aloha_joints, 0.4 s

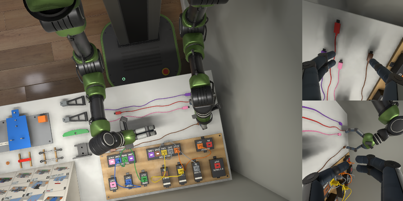R joints -2 8 107 38 -109 -79, 487 -7 115, -7 97 -25, -7 25 97, 13, tips 0 -16 129, 12 15 130, -12 15 131. L joints -7 -5 127 -9 -87 -166, 448 190 38, -7 -1 -100, 99 15 -7, 81, tips 0 50 145, 12 -48 146, -12 -48 146. Torso joints 574. Base. Camera 461 -22 1401, -7 2 -100, 17 98 0
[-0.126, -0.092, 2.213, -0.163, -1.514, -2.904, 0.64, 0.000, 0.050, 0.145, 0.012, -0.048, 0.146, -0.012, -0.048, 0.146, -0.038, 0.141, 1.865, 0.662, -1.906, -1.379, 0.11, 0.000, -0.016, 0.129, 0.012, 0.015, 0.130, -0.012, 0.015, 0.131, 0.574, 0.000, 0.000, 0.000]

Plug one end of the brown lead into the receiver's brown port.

[-0.108, -0.055, 2.175, -0.158, -1.479, -2.918, 0.32, 0.000, 0.028, 0.130, 0.012, -0.028, 0.131, -0.012, -0.027, 0.131, -0.037, 0.140, 1.865, 0.663, -1.906, -1.380, 0.11, 0.000, -0.016, 0.129, 0.012, 0.015, 0.131, -0.012, 0.015, 0.131, 0.574, 0.000, 0.000, 0.000]
